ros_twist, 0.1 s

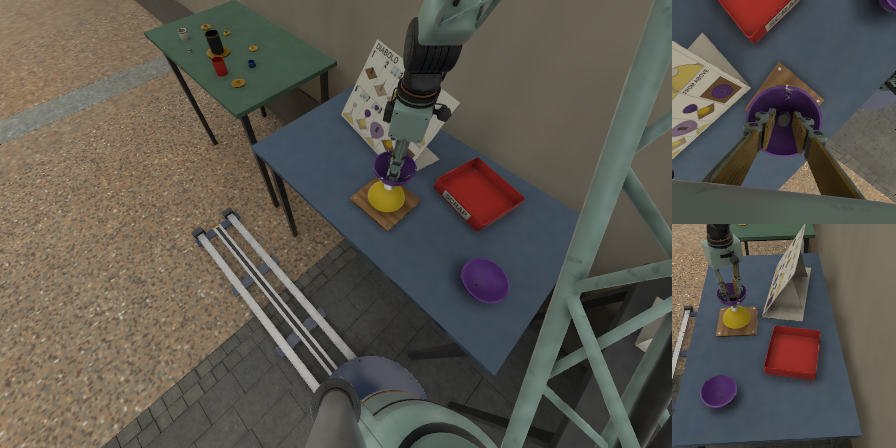R 502 517 166, 0 0 -100, -86 -51 0, 35. Camera 25 258 758, 33 35 -88, 73 -68 0

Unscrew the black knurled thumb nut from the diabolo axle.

twist: {linear: {x: 0.002, y: 0.000, z: -0.005}, angular: {x: 0.00, y: 0.01, z: -1.63}}
gripper: {position: 0.035}
